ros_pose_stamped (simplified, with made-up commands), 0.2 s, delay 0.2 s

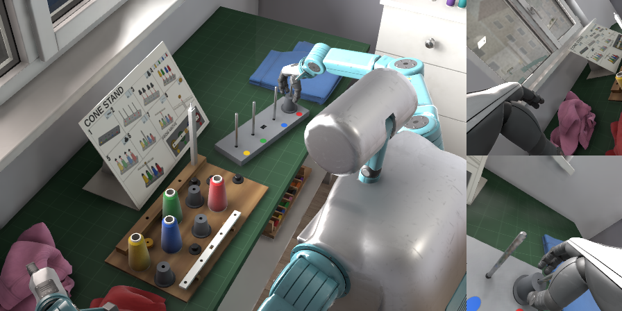R 606 -568 810, 1 1 -100, 91 -42 0, 42, tips 15 18 124, 24 75 125, 6 75 125. L 515 459 996, 34 -14 -93, -88 31 -36, 96, tips 15 12 123, 21 -106 124, 4 -106 125. Base. Camera -173 812 2034, 43 -59 -69, -81 -59 0
right_pose: {position: {x: 0.6063, y: -0.5675, z: 0.8104}, orientation: {x: -0.843, y: -0.537, z: -0.008, w: 0.003}}
right_gripper: {position: 0.0416}
right_thumb: {thumb_x: 0.0146, thumb_y: 0.0183, thumb_z: 0.1242}
right_index: {index_x: 0.0242, index_y: 0.0750, index_z: 0.1254}
right_middle: {middle_x: 0.0059, middle_y: 0.0748, middle_z: 0.1255}
left_pose: {position: {x: 0.5154, y: 0.4591, z: 0.9960}, orientation: {x: -0.565, y: 0.804, z: -0.158, w: 0.098}}
left_gripper: {position: 0.0960}
left_thumb: {thumb_x: 0.0152, thumb_y: 0.0120, thumb_z: 0.1231}
left_index: {index_x: 0.0212, index_y: -0.1057, index_z: 0.1242}
left_middle: {middle_x: 0.0041, middle_y: -0.1062, middle_z: 0.1253}
base: {forward: 0.0000, left: 0.0000, turn_left: 0.000}

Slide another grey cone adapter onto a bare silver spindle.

right_pose: {position: {x: 0.6055, y: -0.5669, z: 0.8941}, orientation: {x: -0.843, y: -0.537, z: -0.008, w: 0.003}}
right_thumb: {thumb_x: 0.0147, thumb_y: 0.0186, thumb_z: 0.1243}
right_index: {index_x: 0.0243, index_y: 0.0746, index_z: 0.1254}
right_middle: {middle_x: 0.0059, middle_y: 0.0750, middle_z: 0.1254}
left_pose: {position: {x: 0.5152, y: 0.4593, z: 0.9961}, orientation: {x: -0.565, y: 0.804, z: -0.158, w: 0.098}}
